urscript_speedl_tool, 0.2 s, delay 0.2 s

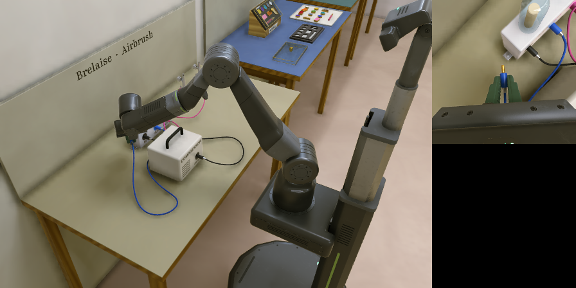R -320 894 1124, -18 91 37, 93 4 36, 12. Base. Camera 998, 0 63 78, 100 -1 0

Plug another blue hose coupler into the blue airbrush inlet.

speedl(in_tool([0.092, 0.208, 0.029, 0.00, -0.04, 0.07]), a=5)
rq_move(255)
set_base([0.000, 0.000, 0.00])
